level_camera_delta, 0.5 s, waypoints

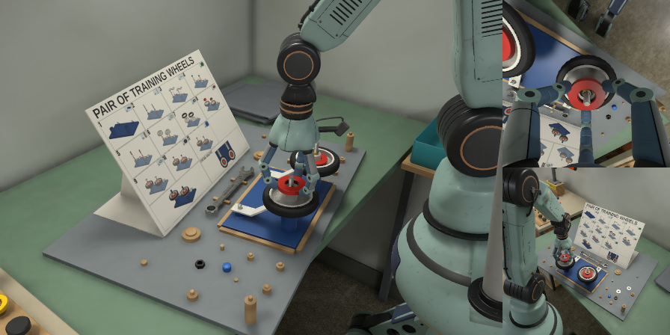R 83 501 747, 0 100 0, -43 0 -90, 52, tips 0 -33 146, 30 17 146, -30 17 146. Base. Camera 644, 0 53 85, 100 0 0

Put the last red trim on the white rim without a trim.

R500518500500500500486t500500500i499500500m501499500 B500500500
